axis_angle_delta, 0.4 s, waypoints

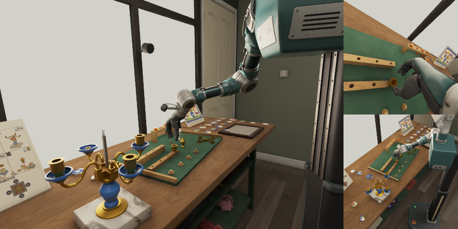R 421 -345 108, -1 0 -100, 64 -76 0, 42, tips 15 18 124, 23 75 125, 6 75 125, -10 40 66, -21 39 60. Base. Camera 248 553 399, 19 -96 -19, -98 -18 -4

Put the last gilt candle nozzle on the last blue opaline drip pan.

position: -0.1 -0.4 -5.3; rotation: -0.06 0.01 -1.00 0.8; thumb: 0.0 0.0 0.0; index: 0.0 -0.1 0.0; middle: 0.0 0.0 -0.1; ring: 0.0 0.0 0.0; little: -0.1 0.0 0.0
base: 0.0 0.0 0.0
